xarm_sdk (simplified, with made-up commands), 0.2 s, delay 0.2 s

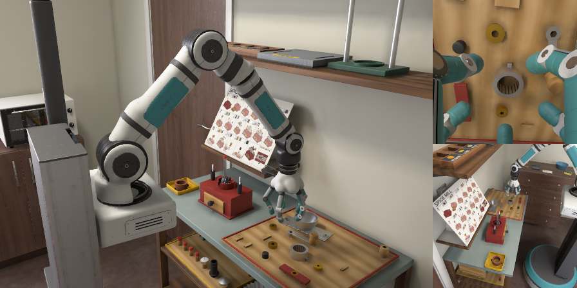R 581 -55 158, 2 0 -100, 75 -67 2, 76, tips 0 -46 146, 44 -14 147, 26 37 146, -27 37 146, -44 -14 146. Camera -193 -948 818, 46 82 -34, 87 -49 0
arm.set_servo_cartesian([581.2, -54.9, 157.8, 178.8, -0.7, 48.2])
arm.set_gripper_position(406)
arm.move_thumb(0.0, -46.1, 146.5)
arm.move_index(43.7, -14.1, 146.6)
arm.move_middle(26.5, 37.0, 146.4)
arm.move_ring(-26.7, 37.3, 146.4)
arm.move_little(-43.8, -13.8, 146.5)

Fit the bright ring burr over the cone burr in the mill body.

arm.set_servo_cartesian([599.0, -112.3, 115.5, 180.0, -0.1, 42.5])
arm.set_gripper_position(409)
arm.move_thumb(0.0, -46.7, 146.4)
arm.move_index(44.1, -14.1, 146.6)
arm.move_middle(26.5, 37.5, 146.1)
arm.move_ring(-26.9, 37.6, 146.4)
arm.move_little(-44.1, -13.8, 146.5)
